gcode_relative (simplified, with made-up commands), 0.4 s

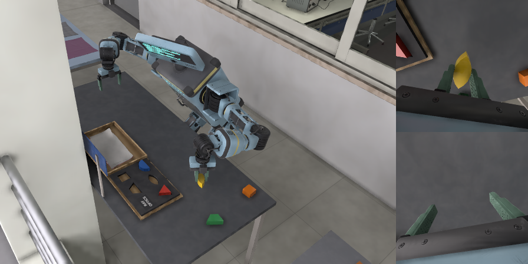R 410 -330 922, 0 1 -100, -100 0 0, 110. L 422 540 900, 0 2 -100, -84 54 1, 32. Base. Camera 1216 1393 2153, -51 -57 -64, -78 62 6

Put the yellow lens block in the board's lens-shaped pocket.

T1 G91 G1 X0.0 Y0.0 Z0.0 A0.0 B0.0 C0.0 S110.0
T2 G91 G1 X63.9 Y-79.0 Z-0.9 A0.0 B-0.7 C16.4 S19.4
